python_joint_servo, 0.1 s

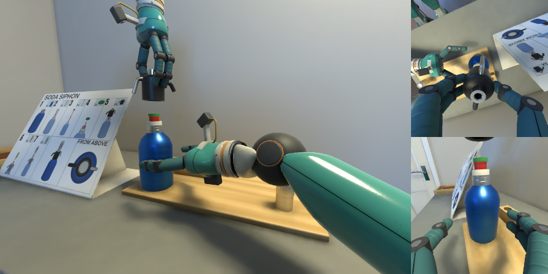R joints 60 7 -40 89 57 -34 66, 490 255 94, 26 95 -17, 96 -27 0, 97, tips 0 -57 146, 12 56 146, -12 56 146. L joints 118 79 -72 88 -73 106 108, 513 311 269, -1 1 -100, 35 94 1, 42, tips 0 30 145, 12 -29 146, -12 -30 147. Torso joints 424. Base. Head 23 8. Camera 187 36 197, 91 39 -15, 39 -92 0
right.servo_j([1.044, 0.127, -0.691, 1.559, 0.992, -0.590, 1.144])
right.gripper.move(0.097)
right.move_thumb(0.000, -0.057, 0.146)
right.move_index(0.012, 0.056, 0.146)
right.move_middle(-0.012, 0.056, 0.146)
left.servo_j([2.053, 1.372, -1.249, 1.537, -1.279, 1.852, 1.889])
left.gripper.move(0.042)
left.move_thumb(0.000, 0.030, 0.145)
left.move_index(0.012, -0.029, 0.146)
left.move_middle(-0.012, -0.030, 0.147)
torso.move(0.424)
base.move(0.000, 0.000, 0.000)
head.move(0.403, 0.146)

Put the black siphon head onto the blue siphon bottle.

right.servo_j([1.050, 0.128, -0.693, 1.543, 1.008, -0.581, 1.130])
right.move_thumb(0.000, -0.058, 0.146)
right.move_index(0.012, 0.057, 0.147)
right.move_middle(-0.012, 0.057, 0.147)
left.servo_j([2.053, 1.372, -1.248, 1.537, -1.279, 1.853, 1.888])
left.gripper.move(0.028)
left.move_thumb(0.000, 0.001, 0.133)
left.move_index(0.012, -0.005, 0.139)
left.move_middle(-0.012, -0.005, 0.139)
head.move(0.401, 0.146)
